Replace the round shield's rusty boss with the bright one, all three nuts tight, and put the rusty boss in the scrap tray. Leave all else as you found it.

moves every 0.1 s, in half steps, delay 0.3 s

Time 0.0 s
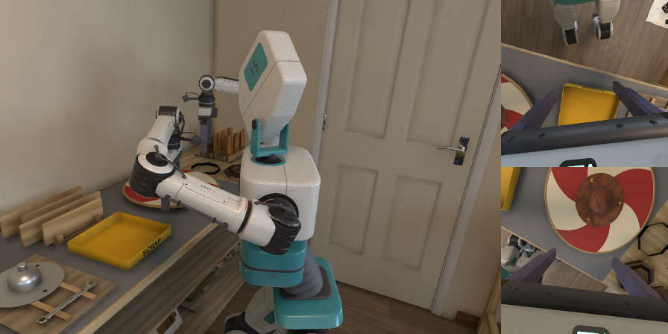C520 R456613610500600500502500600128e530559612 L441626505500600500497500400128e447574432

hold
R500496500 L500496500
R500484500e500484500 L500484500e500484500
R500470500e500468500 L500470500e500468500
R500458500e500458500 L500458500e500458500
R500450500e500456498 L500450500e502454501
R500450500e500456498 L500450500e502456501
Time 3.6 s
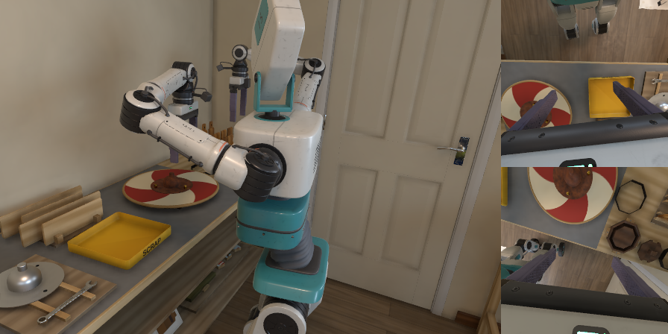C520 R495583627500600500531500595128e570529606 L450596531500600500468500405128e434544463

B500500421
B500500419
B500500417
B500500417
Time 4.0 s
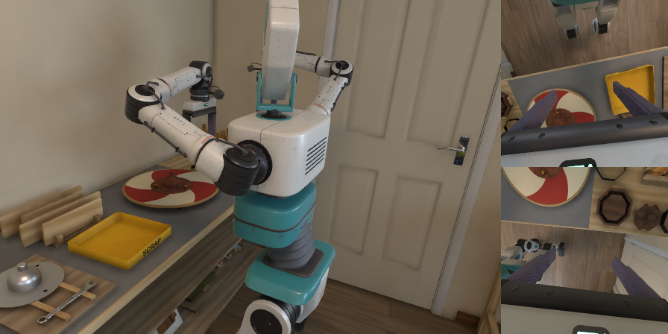C520 R523583632500600500549500587128e589529598 L460596547500600500450500413128e431544480

B500500417
B500500417
B500500417
B500500419
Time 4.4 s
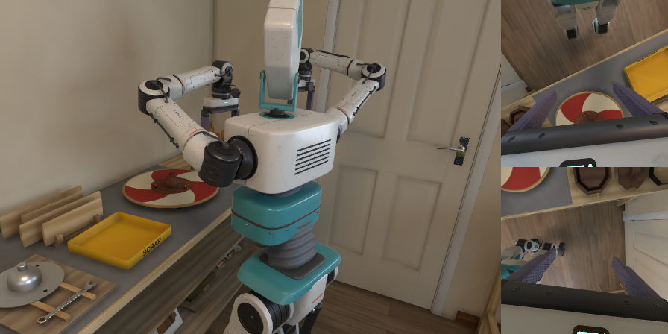C520 R559583630500600500570500572128e615529581 L477596563500600499430500428128e432544506

B500500422
B500500424
B500500427
B500500432
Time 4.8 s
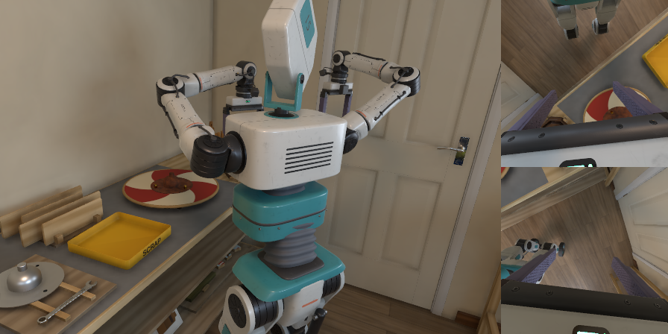C520 R598583617500600500587500550128e639529551 L500596576500600499413500451128e442544536

B500500436
B500500441
B500500446
R498500500 B500500452
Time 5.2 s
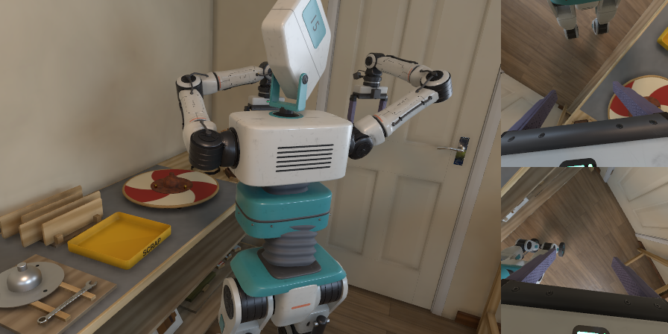C520 R621583602500600500595500532128e648529533 L518596580500600500405500468128e451544550

L498500500 B500500457
B500500464
B500500471
B500500477
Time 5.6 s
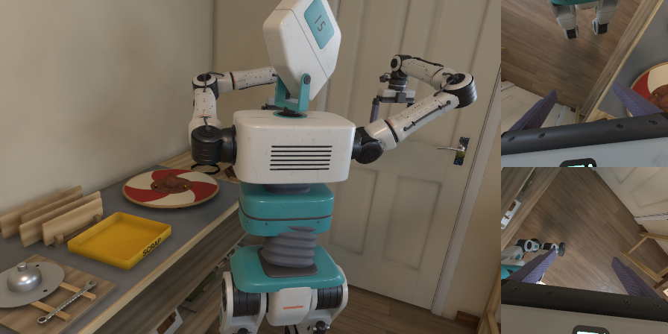C520 R639583585500600500599500516128e654529513 L533596582500600500401500485128e462544563

B500500484
R499500502 L498500500 B500500492
B502500498
B511500500
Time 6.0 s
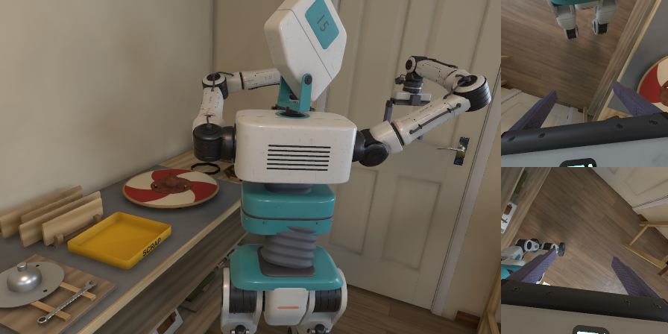C520 R648583574500600500600500506128e656529500 L542596581500600500400500495128e470544570

B524500500
B537500500
R499502506 B547500499
B555500499
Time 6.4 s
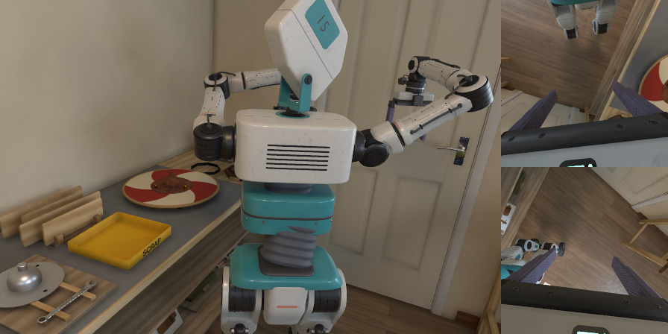C520 R648583575500600500600500505128e655529502 L543596582500600500400500495128e470544572

B560500499
L500500502 B562500500
B561500500
B557500500
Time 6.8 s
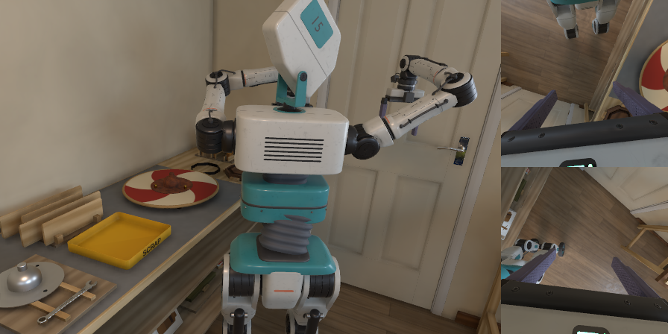C520 R647583597500600500600500505128e654529527 L542596605500600500400500496128e469544598

B550500499
B540500499
B528500500
B515500500
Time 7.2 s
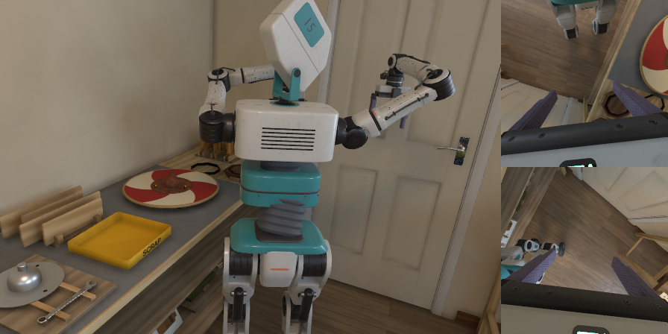C520 R646583624500600500600500505128e653529553 L541596632500600500400500496128e468544623

B505500502
B500500510
B499500523
R499500502 B499500535
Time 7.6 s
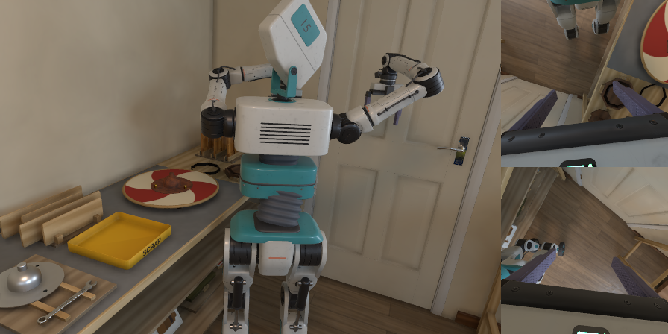C520 R645583635500600500600500505128e653529561 L540596643500600499400500496128e468544631

L497500503 B500500546
R499500502 B501500556
B501500564
B500500570
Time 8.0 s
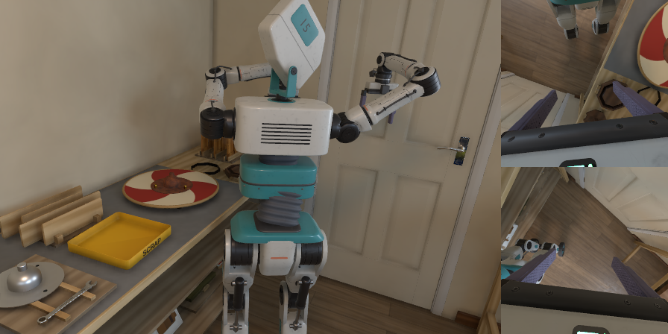C520 R640583641500600500599500511128e652529568 L535596642500600500401500490128e463544627

R498500500 B500500574
L500500498 B500500576
B500500575
B500500573
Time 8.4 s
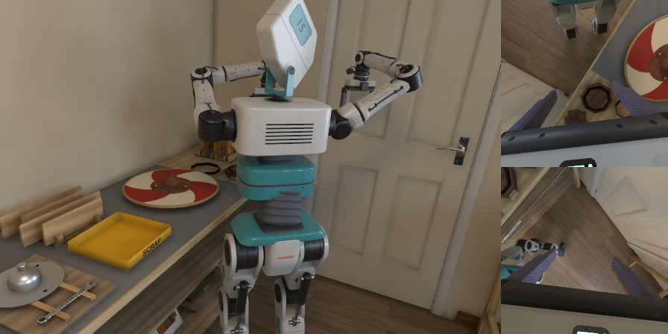C520 R621583661500600500596500529128e646528591 L517596642500600500404500471128e449544613

B500500569
B500500563
B500500554
R502500500 B500500544
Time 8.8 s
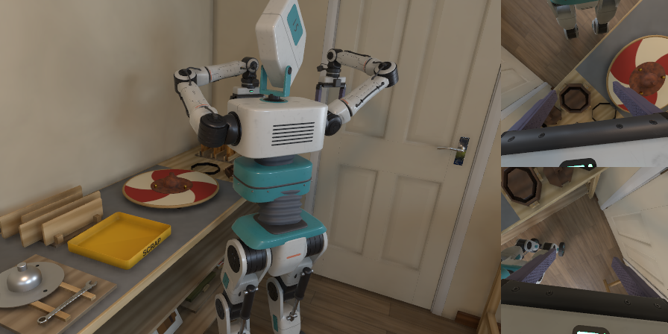C520 R589583680500600500585500553128e630528622 L494596635500600500415500448128e435544588

B500500534
R502500500 B500500522
R502500500 B500500509
R504500499 L502500501
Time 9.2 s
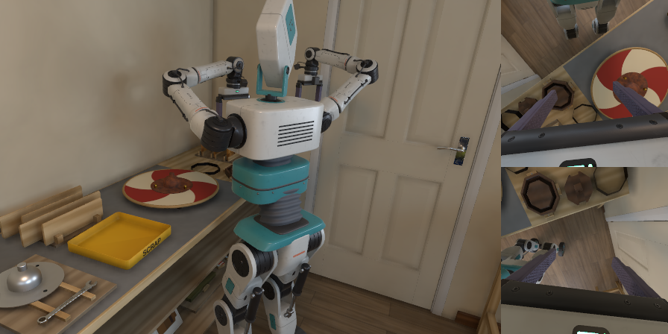C520 R570583687500600500577500564128e620528633 L482596629500600500423500436128e431544577

hold
hold
hold
L484516494500506500460
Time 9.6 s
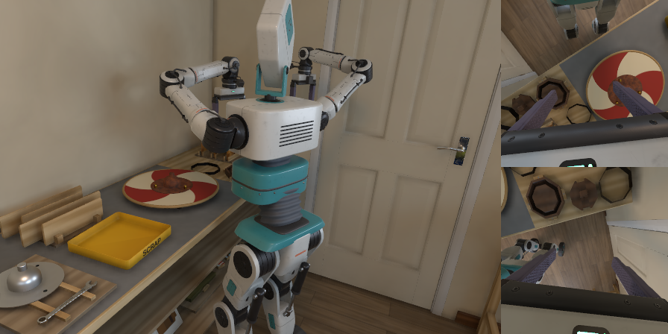C520 R565583688500600500574500567128e617529636 L479596627500600500426500433128e430544573

L464534488500516500460
L440558479500526500460
L424576473500532500500
L414584469500536500460
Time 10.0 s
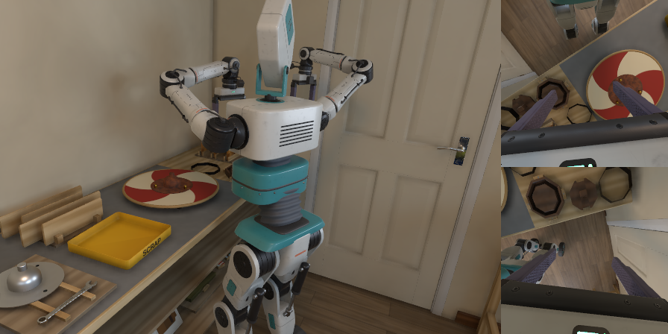C520 R565583688500600500574500567128e618529636 L478597627500600500425500434128e429545572

L413586469500536500460
L411586470500536500460
L410586468500538500479
L413588469500538502500
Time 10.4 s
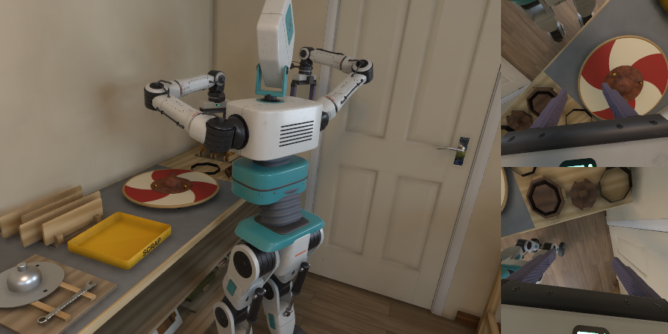C520 R565583688500600500574500567128e618529636 L460614621500600500410500456062e413559560

L419592472500534502500
L442600479498526500500e480540460
L464604486498516500500e493542479
L482584494500508502500
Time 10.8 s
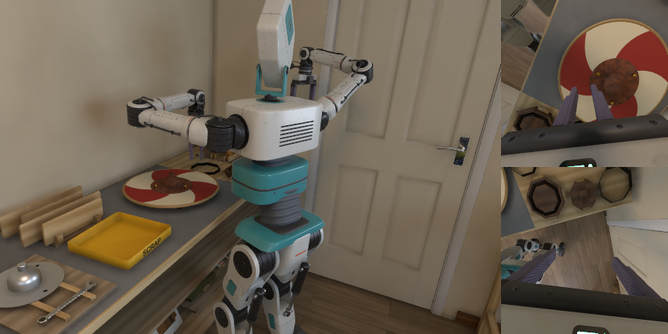C520 R565583688500600500574500567128e618529636 L443631615501600501402501480030e406569549

L496558499
L500530500
hold
hold
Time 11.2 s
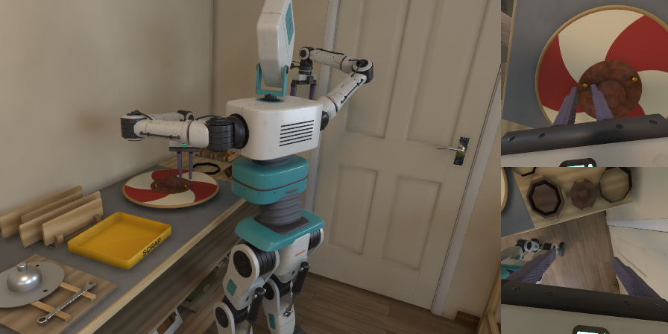C520 R565583688500600500574500567128e618528636 L434654611501600500400501494030e403579543

hold
hold
hold
L500498502
hold
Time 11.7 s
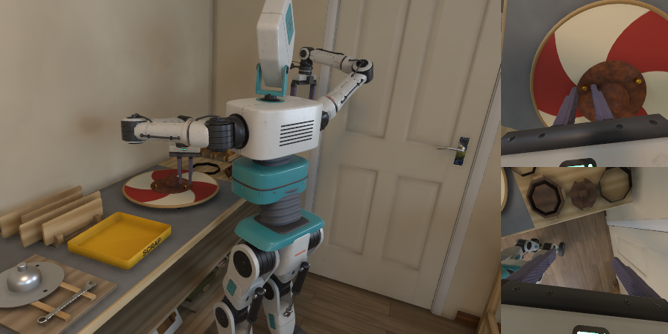C520 R565583688500600500574500567128e618528636 L434656611500600500400500494030e403580543

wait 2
L500514500500498500500
L500526498500496500500
L500530498
L500526498
